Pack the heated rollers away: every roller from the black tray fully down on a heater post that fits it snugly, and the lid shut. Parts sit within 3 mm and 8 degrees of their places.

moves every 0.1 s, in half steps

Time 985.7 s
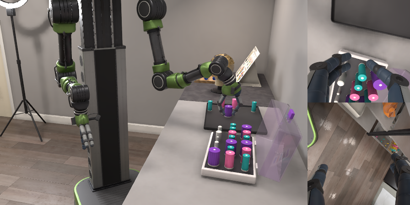C519 R424648541521587455536451421126t500425646i512574647m488574647e382593630 L590622575497600500599503488031t500525646i512476647m488477647e513597631

L495512654500468500500
L493512655500468500500
L492514653500466500500
L494514653502466499500
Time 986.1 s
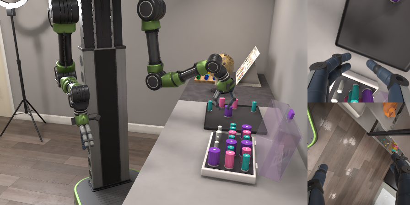C519 R424648541521587455536451421126t500425646i512574647m488574647e382593630 L589625602497600499600503508031t500525646i512476647m488477647e504599641

L494514653502466499500
L494514653502466499500
L494514653502466499500
L494514653502466499500
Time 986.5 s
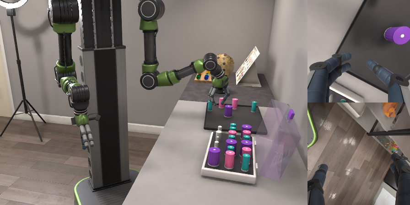C519 R424648541521587455536451421126t500425646i512574647m488574647e382593630 L589627626497600498596503527031t500525646i512476647m488477647e495600645

L494514653503466498500
L494516653503468498500
L494518650505470497500
L493520648505472497500
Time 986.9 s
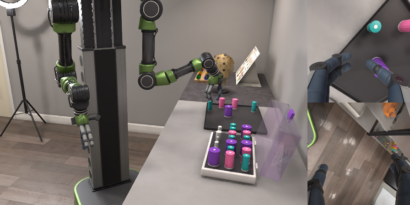C519 R424648541521587455536451421126t500425646i512574647m488574647e382593630 L588629647498600498591503542031t500525646i512476647m488477647e491599644

L496522624505474497500
L496522587503478498500
L500518548503484498500
hold
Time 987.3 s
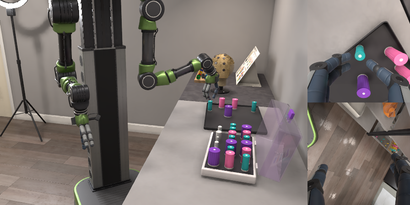C519 R424648541521587455536450421126t500425646i512574647m488574647e382593630 L587632666499600499584501554031t500525646i512476647m488477647e491599643

hold
hold
hold
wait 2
L498512501
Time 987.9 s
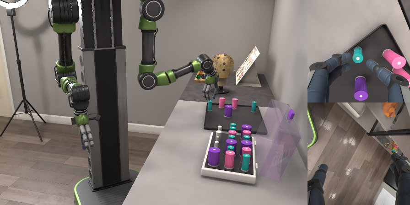C519 R424648541521587455536450421126t500425646i512574647m488574647e382593630 L588634667500600500583500556031t500525646i512476647m488477647e491599643

L498526501
L498538501
L498538501
L500528500
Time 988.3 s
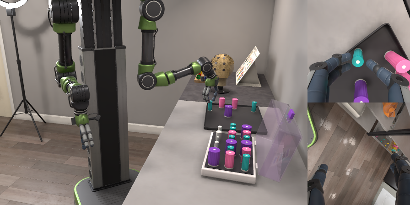C519 R424648541521587455536451421126t500425646i512574647m488574647e382593630 L588638668500600500583500556031t500525646i512476647m488477647e490599643

hold
hold
hold
hold
L498500501t500495500i500505500m500504500
